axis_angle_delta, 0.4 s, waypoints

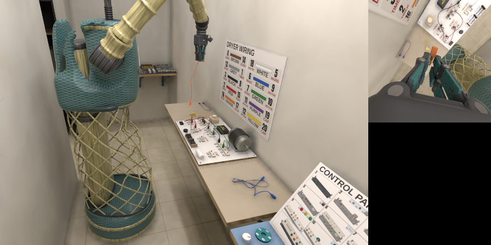R 585 152 1289, 0 -1 -100, -81 -58 0, 11. Base. Camera 442 -1426 1589, 3 89 -45, 100 -2 3

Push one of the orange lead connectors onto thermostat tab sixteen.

position: -7.9 5.9 -2.3; rotation: -0.03 -0.02 1.00 5.8; gripper: 0.9
base: 0.0 0.0 0.0
